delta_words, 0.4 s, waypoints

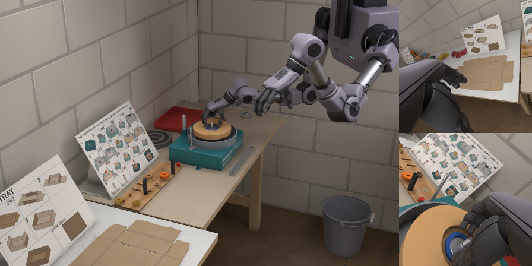R 47 1044 2290, -16 99 0, -99 -16 0, 39, tips 15 20 124, 23 74 125, 5 74 125, -11 40 66, -27 38 60. L 232 675 1605, 0 100 0, 96 0 29, 96, tips 15 12 123, 26 -105 124, 5 -106 125, -16 -106 122, -40 -102 103. Base. Camera 1202, -1 43 90, 100 1 0

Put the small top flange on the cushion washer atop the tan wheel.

R left 1 up 22 away 8 tipright 9t500498500i500501500m500501500r500501499l500500501 B500500500
